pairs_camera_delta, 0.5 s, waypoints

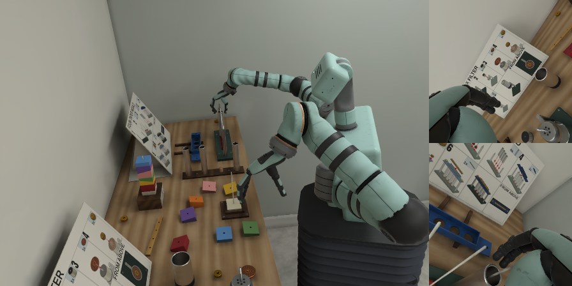R 28 -158 1786, 9 88 46, -94 -8 33, 39, tips 13 13 104, 20 65 106, 6 65 105. L 114 125 859, 12 96 27, 99 -13 4, 81, tips 13 10 103, 18 -89 104, 3 -90 105. Base. Camera 1748, -9 -88 -47

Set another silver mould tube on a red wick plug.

R: position x=-5 y=-60 z=-41 rotation rx=-0.2 ry=-0.9 rz=-0.5 grip=+1 thumb thumb_x=-1 thumb_y=+0 thumb_z=+0 index index_x=+0 index_y=+0 index_z=+0 middle middle_x=+0 middle_y=+0 middle_z=+0 | L: position x=+0 y=+0 z=+0 rotation rx=+0.1 ry=+0.0 rz=+0.0 | base forward=+0 left=+0 turn_left=+0.0
